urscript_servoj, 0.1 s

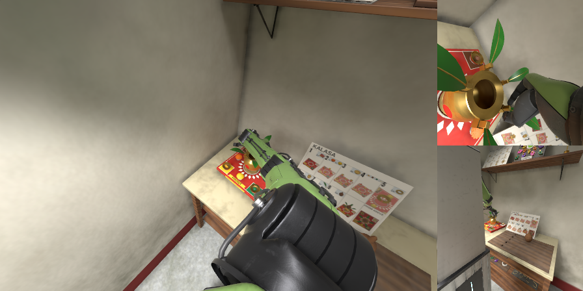R joints 16 48 44 -70 51, 313 -705 947, -47 -9 -88, 19 -98 0, 7, tips 15 31 124, 16 63 125, 6 43 74, -10 41 66. Torso joints 892. Base. Head -50 45. Camera 102 -63 1650, 46 -54 -71, -77 -64 0
servoj([0.2788, 0.8316, 0.7641, -1.2227, 0.8926])
rq_move(235)
set_thumb([0.015, 0.031, 0.124])
set_index([0.016, 0.063, 0.125])
set_middle([0.006, 0.043, 0.074])
set_ring([-0.010, 0.041, 0.066])
set_torso([0.892])
set_base([0.000, 0.000, 0.0000])
set_head([-0.8720, 0.7837])

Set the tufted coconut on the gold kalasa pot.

servoj([0.2572, 0.8479, 0.8319, -1.2860, 0.8910])
rq_move(236)
set_thumb([0.015, 0.030, 0.124])
set_index([0.015, 0.063, 0.125])
